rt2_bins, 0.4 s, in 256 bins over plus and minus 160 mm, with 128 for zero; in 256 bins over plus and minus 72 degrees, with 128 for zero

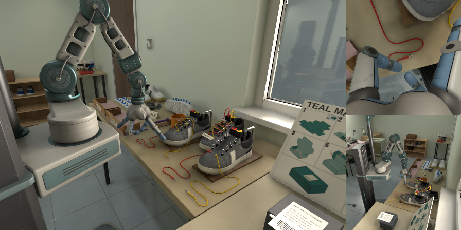R 357 17 43, -1 0 -100, -99 -10 1, 14, tips 0 -16 128, 128 0 134, 0 17 127, -129 0 133. Base. Camera -229 -583 456, 77 54 -35, 58 -82 0

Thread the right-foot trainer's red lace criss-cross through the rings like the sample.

0 128 128 89 128 127 133 232 128 128 128 129 128 127 128 128 128 127 128 127 128 128 128
